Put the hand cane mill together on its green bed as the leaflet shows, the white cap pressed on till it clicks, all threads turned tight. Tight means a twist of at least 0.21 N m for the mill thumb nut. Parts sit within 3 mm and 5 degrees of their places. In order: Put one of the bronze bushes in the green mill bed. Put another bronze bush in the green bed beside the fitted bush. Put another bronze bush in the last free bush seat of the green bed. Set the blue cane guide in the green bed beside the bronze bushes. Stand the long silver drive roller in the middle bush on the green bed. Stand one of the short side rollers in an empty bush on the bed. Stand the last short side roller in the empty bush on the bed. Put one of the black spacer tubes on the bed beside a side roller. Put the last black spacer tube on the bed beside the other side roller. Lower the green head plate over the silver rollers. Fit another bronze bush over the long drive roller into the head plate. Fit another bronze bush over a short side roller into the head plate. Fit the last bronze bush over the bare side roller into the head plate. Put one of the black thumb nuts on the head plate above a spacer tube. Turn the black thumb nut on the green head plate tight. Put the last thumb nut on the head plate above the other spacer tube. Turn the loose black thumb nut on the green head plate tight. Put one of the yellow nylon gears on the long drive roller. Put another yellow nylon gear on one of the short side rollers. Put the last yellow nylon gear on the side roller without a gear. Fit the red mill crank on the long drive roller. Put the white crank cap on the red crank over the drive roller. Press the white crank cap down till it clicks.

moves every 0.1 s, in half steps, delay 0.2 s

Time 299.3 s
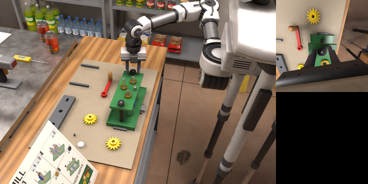C543 R500699495501600500599499517040e583635532

R500500500500376500500
R500500500500376500500
R500500500500376500500
R500502500498378501500
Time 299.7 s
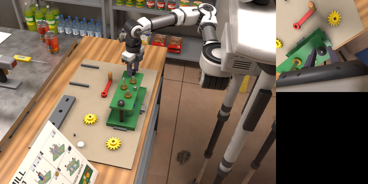C543 R500699495501600500551499586040e582643534

R500502500498378501500
R500500500501376502500
R500498500501376502500
R500500500500376500500e495528503
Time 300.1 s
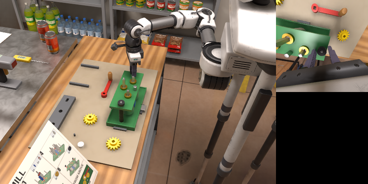C543 R500699495501600500468500595040e581648535

R500500500500376500500
R500500500500376500500e500500500
R500500500500376500500e502486499
R500500500500376500500
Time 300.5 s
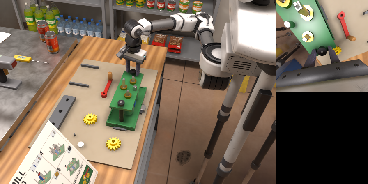C543 R500699495500600500407500537040e580654535

R500500500500376500500
R500502500500376500500e500502500
R500500500500376500500e504486500
R500500500500376500500
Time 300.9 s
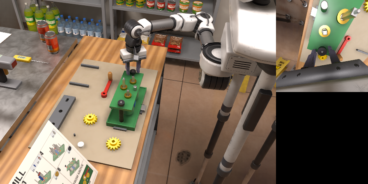C543 R500699495501600500411501454040e580654535

R500500500500376500500
R500502500500376500500
R500500500500384500500
R500498500500424500500
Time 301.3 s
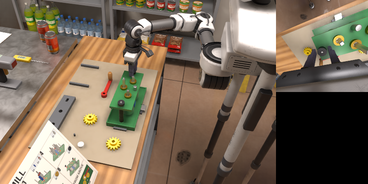C543 R500699495500600500478501403040e580654535

hold
R500500500
R500502500500500500500
hold
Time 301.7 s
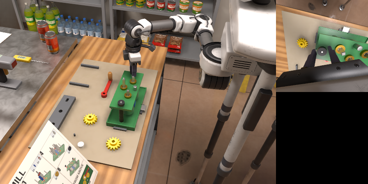C543 R500699495500600500522500402040e580656535

R500500500
R500500500500510500460
R500500500500526500500
R500500500500554500500
R500500500500588500500
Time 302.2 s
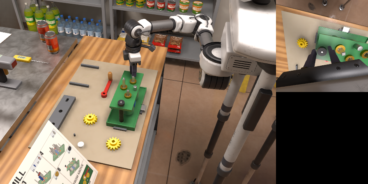C543 R500699495500600500520500402040e580656535

R500500500500612500500
R500500500500620500500
R500500500500622500500
R500500500500622500500
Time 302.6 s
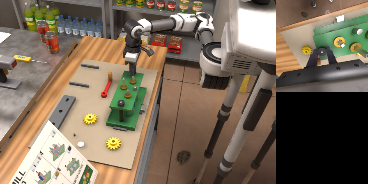C543 R500699495500600500466500406029e580653535

R500500500500622500500
R501500502499622498500
R501500502499622498500
R501500502500622500500
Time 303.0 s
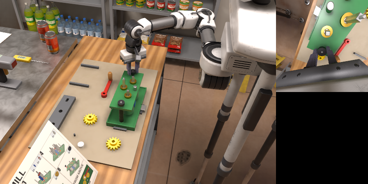C543 R500699495500600500407500463029e581648535

R500500500500622500500
R501500502499622498500
R501500502499622498500
R501500502499622498500
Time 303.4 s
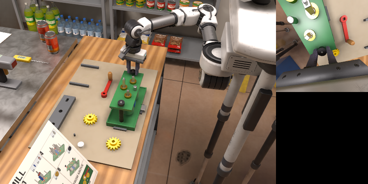C543 R500699495500600500411500545029e582643534

R501500502499622498500
R501500502499622498500
R501500502499622498500
R501500502499622498500e502470490
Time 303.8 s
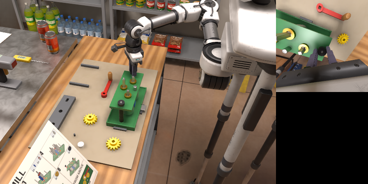C543 R500699495500600500475500597029e583636532

R501500502499622498500e501494497
R500500500499622498500
R500500500499622498500e502508504
R501500502500622500500e500504500
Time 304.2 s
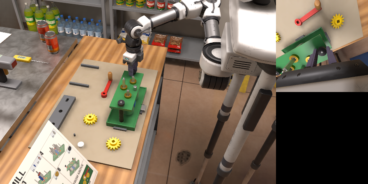C543 R500699495500600500556500583029e583630531

R501500502500622500500e498508501
R501500502499622498500e498504501
R500500500499622498500
R500500500499622498500e497472490
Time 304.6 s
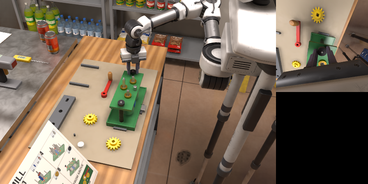C543 R500699495500600500599500513029e583631531

R501500502501598497500
R501500502499552498500
hold
hold
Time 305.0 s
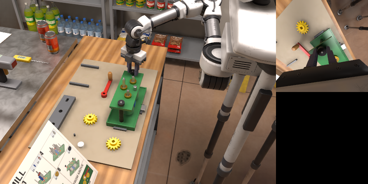C543 R500699495500600500578500438029e583627529

R500498500500492500510
R500498500500480500500
R500498500500442500500
R500498500500402500500
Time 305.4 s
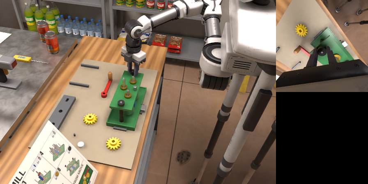C543 R500699495500600500575500434029e583626529

R500498500500380500500e498544514
R500502500500376500500
R500502500500376500500
R500500500500376500500
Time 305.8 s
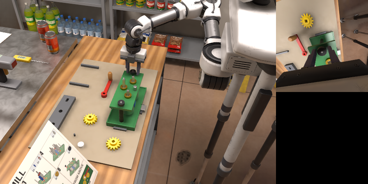C543 R500699495500600500599500485039e583632531

R500500500501378502500
R500500500501378502500
R502500499500376500500
R500500500500376500500e495536507
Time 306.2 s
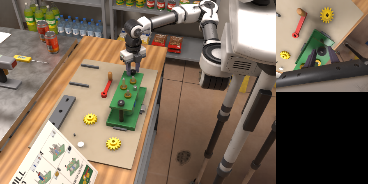C543 R500699495500600500576500565039e583639533

R500500500500376500500
R500500500500376500500
R500500500501376502500
R500502500498376501500
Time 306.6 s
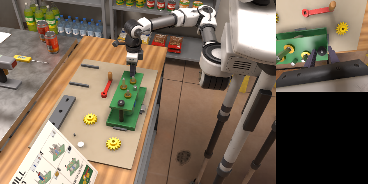C543 R500699495501600500500500600039e582646534

R500500500500376500500
R500500500500378500500
R500500500500378500500
R500500500500376500500e498508501
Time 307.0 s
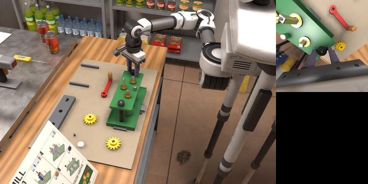C543 R500699495501600500424501565039e581651535

R500500500500376500500e502488499
R500500500500376500500
R500500500500376500500
R500500500498376501500e498514501
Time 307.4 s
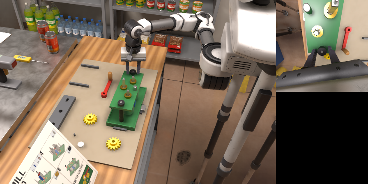C543 R500699495501600500401501485039e580653535

R500500500498376501500e506484499
R500500500500378500500
R500500500501378502500
R499500498500384500500
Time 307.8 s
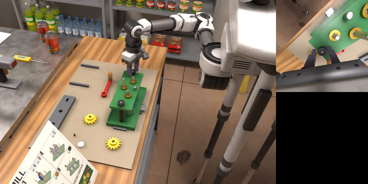C543 R500699495500600500447500415039e581653535

R500500500500424500500
R500500500500468500500
hold
hold
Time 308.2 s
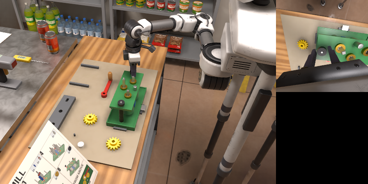C543 R500699495501600500518500402039e580655535

hold
R500500500500516500461
R500500500500538500500
R500500500500574500500
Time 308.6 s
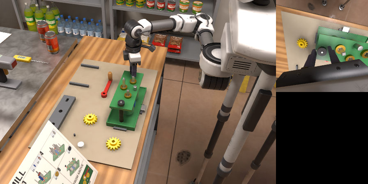C543 R500699495500600500520500402039e580655535

R500500500500602500500
R500500500500618500500
R500500500500620500500
R500500500500622500500
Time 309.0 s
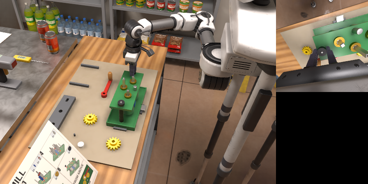C543 R500699495500600500466500406029e581653535

R500500500499622498500
R501500502499622498500
R501500502499622498500
R501500502502622499500
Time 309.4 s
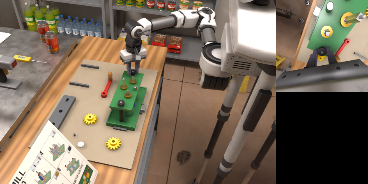C543 R500699495500600500407500463029e582647534

R501500502501622497500
R501500502499622498500
R501500502499622498500
R501500502501622497500
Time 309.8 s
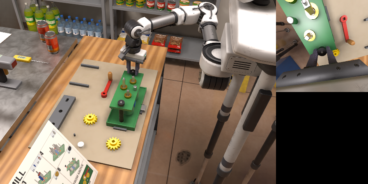C543 R500699495500600500411500546029e582641533

R501500502501622497500
R503500501499622498500
R503500501499622498500
R503500501499622498500e499494498
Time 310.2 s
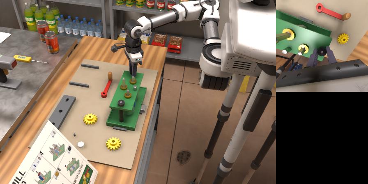C543 R500699495500600500475500597029e583634532

R503500501499622498500e499506503
R503500501499622498500e499508503
R502500499499622498500e498504501
R502500499499622498500
